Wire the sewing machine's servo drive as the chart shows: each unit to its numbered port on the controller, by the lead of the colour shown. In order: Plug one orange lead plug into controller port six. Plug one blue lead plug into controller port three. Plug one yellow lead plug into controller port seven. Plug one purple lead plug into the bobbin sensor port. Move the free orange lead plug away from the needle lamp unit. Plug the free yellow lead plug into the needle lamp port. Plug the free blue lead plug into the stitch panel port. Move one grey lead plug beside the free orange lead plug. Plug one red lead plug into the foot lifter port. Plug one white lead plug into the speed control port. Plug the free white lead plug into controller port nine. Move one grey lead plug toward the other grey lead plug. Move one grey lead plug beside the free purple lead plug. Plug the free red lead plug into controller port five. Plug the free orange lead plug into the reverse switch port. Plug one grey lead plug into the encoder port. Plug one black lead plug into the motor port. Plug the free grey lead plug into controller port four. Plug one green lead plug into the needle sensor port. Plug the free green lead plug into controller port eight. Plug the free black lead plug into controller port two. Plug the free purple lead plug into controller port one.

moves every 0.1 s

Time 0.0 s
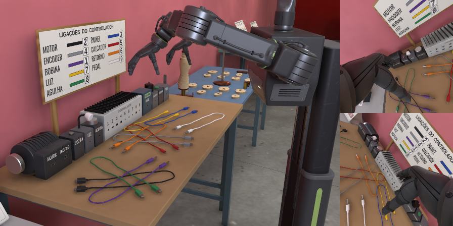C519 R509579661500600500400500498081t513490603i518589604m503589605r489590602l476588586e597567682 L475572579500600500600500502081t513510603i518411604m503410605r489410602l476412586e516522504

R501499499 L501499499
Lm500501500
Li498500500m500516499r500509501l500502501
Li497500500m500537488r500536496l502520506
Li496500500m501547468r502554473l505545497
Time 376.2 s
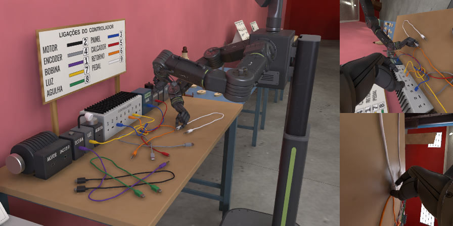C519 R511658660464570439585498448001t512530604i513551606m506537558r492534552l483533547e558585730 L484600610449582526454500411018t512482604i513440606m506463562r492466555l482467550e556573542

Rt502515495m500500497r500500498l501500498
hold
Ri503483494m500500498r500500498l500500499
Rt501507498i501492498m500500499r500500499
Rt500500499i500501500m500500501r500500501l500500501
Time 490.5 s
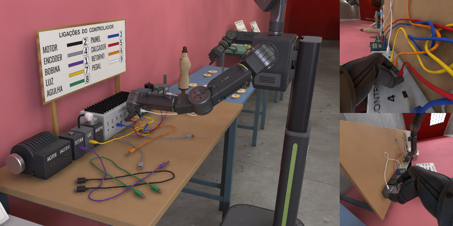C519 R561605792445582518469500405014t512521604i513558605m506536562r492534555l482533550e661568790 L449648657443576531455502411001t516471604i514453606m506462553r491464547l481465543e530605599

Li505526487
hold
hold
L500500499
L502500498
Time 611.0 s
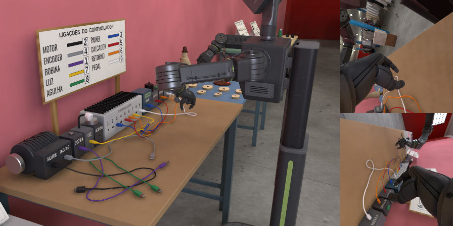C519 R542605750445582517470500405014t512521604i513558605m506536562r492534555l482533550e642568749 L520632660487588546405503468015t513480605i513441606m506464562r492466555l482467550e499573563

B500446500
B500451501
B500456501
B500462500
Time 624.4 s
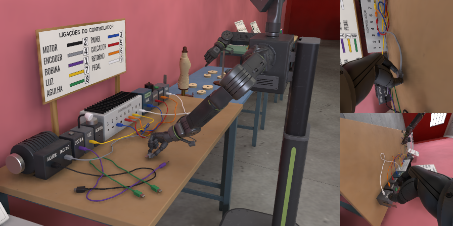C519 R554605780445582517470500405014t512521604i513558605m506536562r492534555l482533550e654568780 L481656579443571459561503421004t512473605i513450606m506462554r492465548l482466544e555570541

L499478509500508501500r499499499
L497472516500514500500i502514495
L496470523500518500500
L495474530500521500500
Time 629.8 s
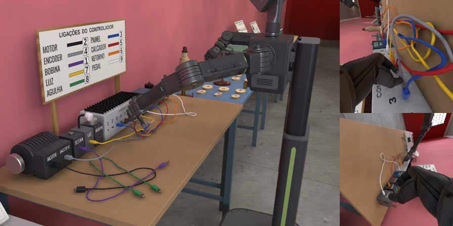C519 R554605780445582517470500405014t512521604i513558605m506536562r492534555l482533550e654568780 L449647647433567532459503409004t513473605i513450605m506462552r491464547l482465543e517574579

L496499501
L496499502
L497499501
hold
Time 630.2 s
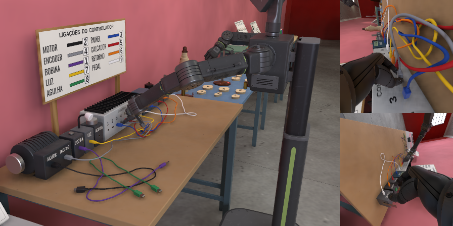C519 R554605780445582517470500405014t512521604i513558605m506536562r492534555l482533550e654568780 L448647647433567532459503409004t513473605i513450605m506462552r491464547l482465543e517575580

Lt501483494i503516494
Lt501480492i504519492
Lt501478491i504521491
Lt502475490i505524489
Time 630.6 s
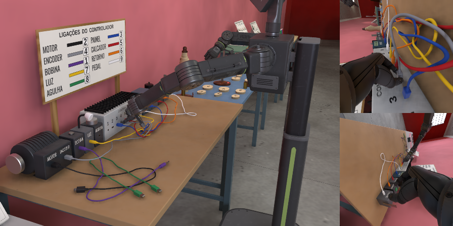C519 R554605780445582517470500405014t512521604i513558605m506536562r492534555l482533550e654568780 L448647647433567532459503409003t513472605i513450605m506462552r491464547l482465543e517575580

L500500498t502474488i505526487
L500500497t502475489i505525488
Lt502476490i505524489
L500501498t502477490i504523489
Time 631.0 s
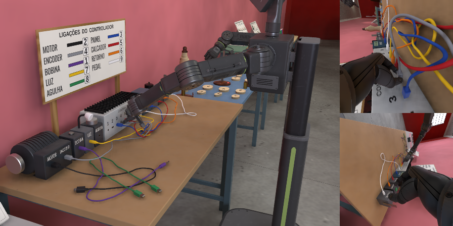C519 R554605780445582517470500405014t512521604i513558605m506536562r492534555l482533550e654568780 L448647647433567532459503409003t512472604i513450606m506462552r491464547l482465543e517575580

L500502499t502478491
L501502501
L501500502t502479491i504522490
L501498503
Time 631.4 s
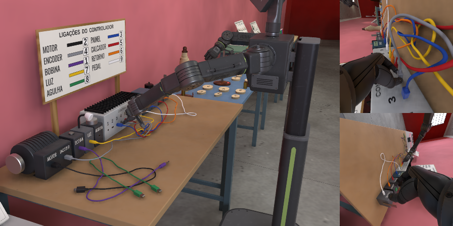C519 R554604780445582517470500405014t512521604i513558605m506536562r492534555l482533550e654568780 L448648647433567532459503409003t512472604i513451605m506462552r491464547l482465543e517575580

L501497502
L500496500
L500496498
L499497497
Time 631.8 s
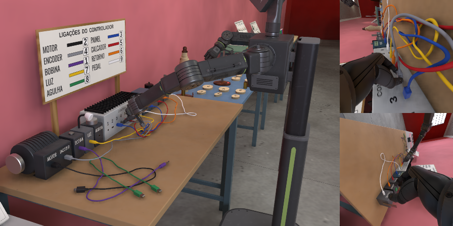C519 R554605780445582517470500404014t512521604i513558605m506536562r492534555l482533550e654568780 L448647647433567532459503409003t513472604i513451605m506462552r491464547l482465543e517574580

L499499496
L499501496
L499502498
L500502500
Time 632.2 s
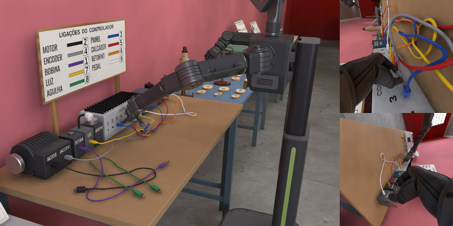C519 R554605780445582517470500405014t512521604i513558605m506536562r492534555l482533550e654568780 L447647647433567532459503409003t512472604i513450605m506462552r491464547l482465543e517575580

L499501502
L498499502
hold
L497499501
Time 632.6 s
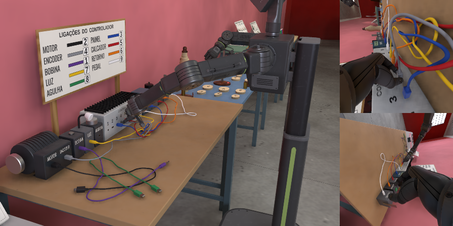C519 R554604780445582517470500404014t512521604i513558605m506536562r492534555l482533550e654568780 L447647647433567532459503409003t513472604i513451605m506462552r491464547l482465543e517575580

L496500501
L497501500
hold
hold
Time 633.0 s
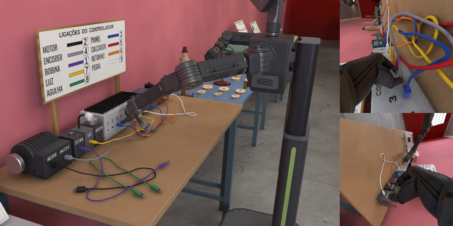C519 R554605780445582517470500405014t512521604i513558605m506536562r492534555l482533550e654568780 L447647648433567532459503409003t513472604i513451605m506462552r491464547l482465543e516575581

L498501500t501476490i505525488
L497502500t502469484i506531482
L495502501t503468484
L493501502i507532481
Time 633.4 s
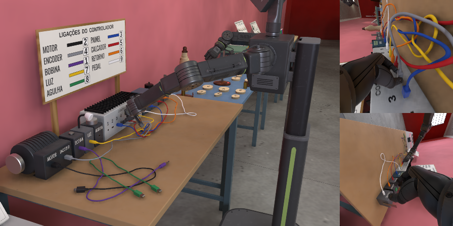C519 R554604780445582517470500405014t512521604i513558605m506536562r492534555l482533550e654568780 L446648648433567532459503409003t513471604i514451605m506462552r491464547l482465543e516576581

L492501503
L491501503
L490501503
L490501503
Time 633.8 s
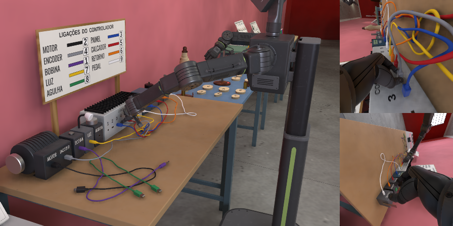C519 R554604780445582517470500404014t512521604i513558605m506536562r492534555l482533550e654568780 L445648648434568532459503409003t513472604i513451605m506462552r491464547l482465543e516576584

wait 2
Lt503468483
hold
L493501502
hold
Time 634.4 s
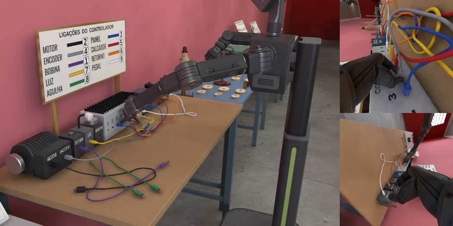C519 R554604780445582517470500404014t512521604i513558605m506536562r492534555l482533550e654568780 L444648648434568532459503409002t515471604i513450605m506462552r491464547l482465543e515576584

hold
L498501500
L502501499
L503501498
hold
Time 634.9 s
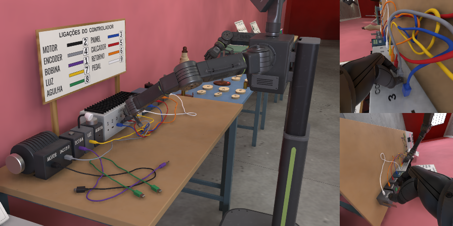C519 R554605780445582517470500405014t512521604i513558605m506536562r492534555l482533550e654568780 L445648648433567532459503409003t514471604i513451605m506462552r491464547l482465543e516576583

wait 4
Lt502483494i503518493
Lt501500500i500501500
Lt500501500i500499500
Lt500501500i500499500
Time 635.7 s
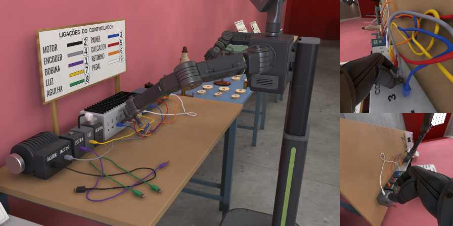C519 R554605780445582517470500405014t512521604i513558605m506536562r492534555l482533550e654568780 L445648648433567532459503409005t513473604i513449606m506462552r491464547l482465543e516576582

Lt500501499i500499499
Lt500502499i500498499
Lt500508500i500493499m500501504r500501503l500501502
Lt500507501m500500504l501502503
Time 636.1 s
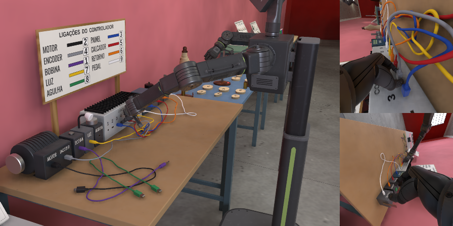C519 R554605780445582517470500405014t512521604i513558605m506536562r492534555l482533550e654568780 L445648648433567532459503409011t513477604i513444605m506462554r491465548l482465544e516576582

Lt500505501m500501504r500502506l501502505
Li500499500m499501506l500500503
L502498498t500502500m499501506r500500503l500500503
L503494498t500502500r500500502
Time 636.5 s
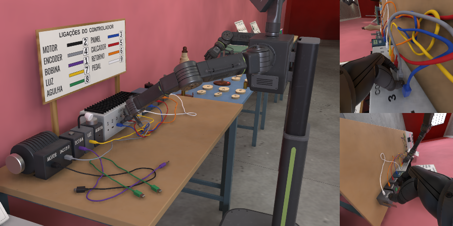C519 R554605780445582517470500405014t512521604i513558605m506536562r492534555l482533550e654568780 L445648648433567532459503409015t513480604i513441605m505464561r491466553l482467548e516576582

L508486495m500500502r500500502l501501502
L515477491l500500501
L523469483t500499500r500500501l500500501
L532465474t500499500r500500501
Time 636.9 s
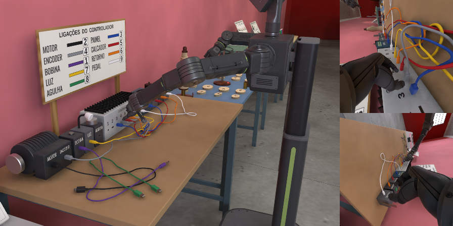C519 R554605780445582517470500404014t512521604i513558605m506536562r492534555l482533550e654568780 L449642646433567531460503409016t513481604i513441605m505464562r491466555l482467550e518570576

L539462468
L543461465e537476448
L540464468e538485453
L532471474e534494462
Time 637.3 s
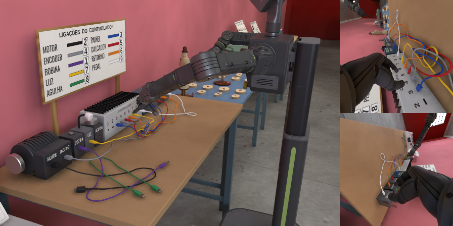C519 R554605780445582517470500404014t512521604i513558605m506536562r492534555l482533550e654568780 L462629635433567531460503409015t513480604i513441605m505464562r491466555l482467550e529562559

L522480482e525497475
L513488490e514501486
hold
hold
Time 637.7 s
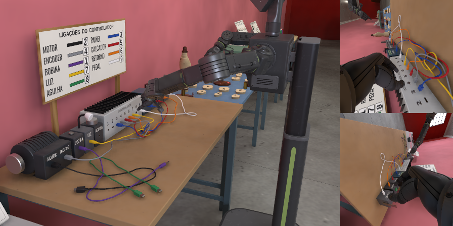C519 R554604780445582517470500405014t512521604i513558605m506536562r492534555l482533550e654568780 L467624631433567532459503409015t513480604i513441605m505464562r491466555l482467550e536562553

hold
L501499499
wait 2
Le500505499
Le502509497
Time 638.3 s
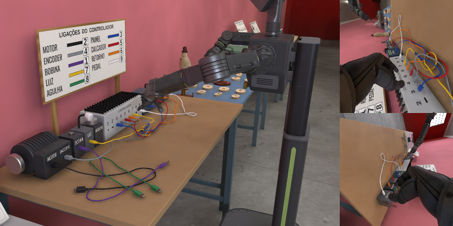C519 R554605780445582517470500405014t512521604i513558605m506536562r492534555l482533550e654568780 L467624631433567532459503409015t513480604i513441605m505464562r491466556l482467550e536562552

Re499502499 Le504514496
Re499501499 Le505516496
Re499500499 Le505517496
Le505517497
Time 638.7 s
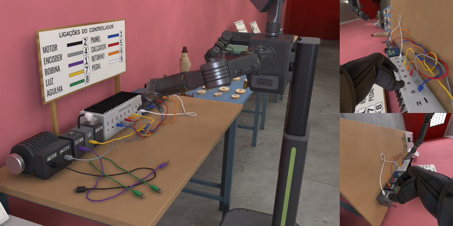C519 R554604780445582517470500404014t512521604i513558605m506536562r492534555l482533550e654568780 L467624631433567532459503409015t513480604i513441605m505464562r491466556l482467550e538567551

Re499498500 Le505517497
Le505518498
Le504517499
Le504516499
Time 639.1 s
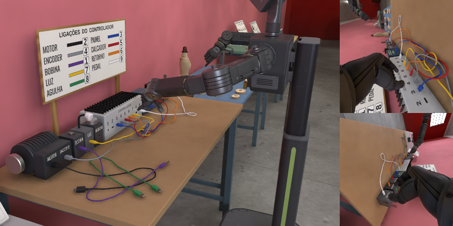C519 R554605780445582517470500405014t512521604i513558605m506536562r492534555l482533550e654568780 L467624631434568532459503409015t513480604i513441605m505464562r491466556l482467550e539573550

Le505518499
Le504518500
Le505519500
Le506523501
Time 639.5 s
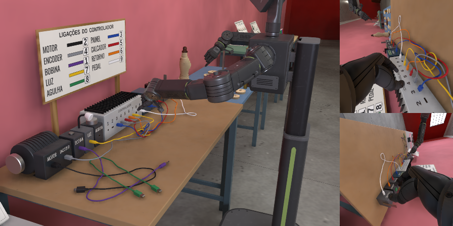C519 R554605780445582517470500405014t512521604i513558605m506536562r492534555l482533550e654568780 L467624631434568532459503409015t513480604i513441605m505464562r491466556l482467550e541578550

Le506525502
Le506528504
Le507532506
Le509538509
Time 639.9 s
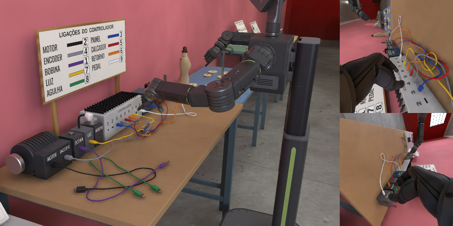C519 R554604780445582517470500404014t512521604i513558605m506536562r492534555l482533550e654568780 L468624631434567532459503409015t513480604i513441605m505464562r491466556l482467550e543587551

Le508535510
hold
hold
hold
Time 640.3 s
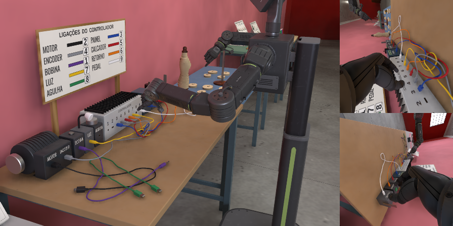C519 R554605780445582517470500405014t512521604i513558605m506536562r492534555l482533550e654568780 L467624631433567532459503409015t513480604i513441605m505464562r491466556l482467550e545595553

hold
hold
L500500494503497500500t500502500i500498500
L499500489506494499500
L499500482510490499500
